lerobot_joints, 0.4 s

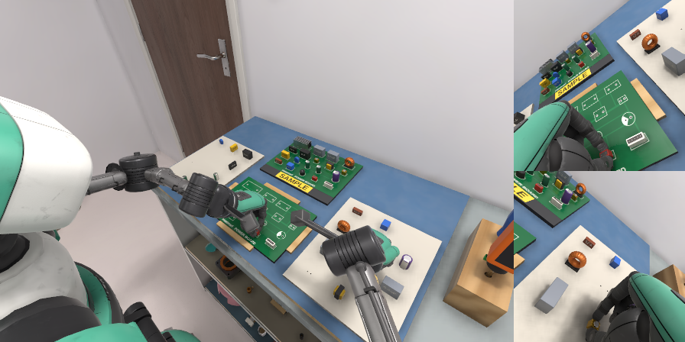R joints 87 78 -72 125 58 -67 51, 531 -270 39, 0 0 -100, 100 0 0, 3, tips 15 34 125, 16 60 126, 6 44 74, -9 40 66, -21 39 59. L joints 81 17 -71 119 33 -111 85, 461 -45 42, 0 -3 -100, -100 -7 1, 0, tips 16 -36 125, 17 -54 126, 7 -45 62, -10 -43 56, -22 -42 51. Torso joints 126. Base. Camera 219 -349 551, 51 57 -64, 69 -72 -10
{"right_j1.pos": 87.5, "right_j2.pos": 78.1, "right_j3.pos": -72.0, "right_j4.pos": 124.9, "right_j5.pos": 58.3, "right_j6.pos": -66.5, "right_j7.pos": 51.5, "right_grip.pos": 3, "right_thumb_x.pos": 15.2, "right_thumb_y.pos": 34.3, "right_thumb_z.pos": 124.6, "right_index_x.pos": 15.6, "right_index_y.pos": 59.9, "right_index_z.pos": 125.7, "right_middle_x.pos": 6.1, "right_middle_y.pos": 43.8, "right_middle_z.pos": 74.1, "right_ring_x.pos": -9.5, "right_ring_y.pos": 39.8, "right_ring_z.pos": 65.6, "right_little_x.pos": -21.0, "right_little_y.pos": 39.2, "right_little_z.pos": 59.4, "left_j1.pos": 80.6, "left_j2.pos": 17.0, "left_j3.pos": -71.0, "left_j4.pos": 119.3, "left_j5.pos": 33.0, "left_j6.pos": -110.5, "left_j7.pos": 85.0, "left_grip.pos": 0, "left_thumb_x.pos": 16.0, "left_thumb_y.pos": -35.7, "left_thumb_z.pos": 124.5, "left_index_x.pos": 17.2, "left_index_y.pos": -54.4, "left_index_z.pos": 125.8, "left_middle_x.pos": 6.7, "left_middle_y.pos": -44.7, "left_middle_z.pos": 62.4, "left_ring_x.pos": -10.0, "left_ring_y.pos": -43.4, "left_ring_z.pos": 55.8, "left_little_x.pos": -21.7, "left_little_y.pos": -41.8, "left_little_z.pos": 50.8, "t1.pos": 126.0, "forward.pos": 0.0, "left.pos": 0.0, "turn_left.pos": 0.0}

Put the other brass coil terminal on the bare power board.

{"right_j1.pos": 87.5, "right_j2.pos": 78.1, "right_j3.pos": -72.0, "right_j4.pos": 124.8, "right_j5.pos": 58.3, "right_j6.pos": -66.5, "right_j7.pos": 51.5, "right_grip.pos": 1, "right_thumb_x.pos": 15.9, "right_thumb_y.pos": 41.6, "right_thumb_z.pos": 123.0, "right_index_x.pos": 17.0, "right_index_y.pos": 53.0, "right_index_z.pos": 124.2, "right_middle_x.pos": 5.7, "right_middle_y.pos": 43.9, "right_middle_z.pos": 73.3, "right_ring_x.pos": -9.5, "right_ring_y.pos": 39.8, "right_ring_z.pos": 65.7, "right_little_x.pos": -21.4, "right_little_y.pos": 39.3, "right_little_z.pos": 59.1, "left_j1.pos": 80.2, "left_j2.pos": 17.1, "left_j3.pos": -71.4, "left_j4.pos": 119.2, "left_j5.pos": 32.5, "left_j6.pos": -110.0, "left_j7.pos": 85.0, "left_grip.pos": 0, "left_thumb_x.pos": 17.0, "left_thumb_y.pos": -49.8, "left_thumb_z.pos": 119.5, "left_index_x.pos": 18.3, "left_index_y.pos": -42.3, "left_index_z.pos": 120.7, "left_middle_x.pos": 6.7, "left_middle_y.pos": -44.7, "left_middle_z.pos": 62.3, "left_ring_x.pos": -10.2, "left_ring_y.pos": -43.7, "left_ring_z.pos": 55.6, "left_little_x.pos": -21.3, "left_little_y.pos": -41.8, "left_little_z.pos": 50.8, "t1.pos": 125.9, "forward.pos": 0.0, "left.pos": 0.1, "turn_left.pos": 0.0}
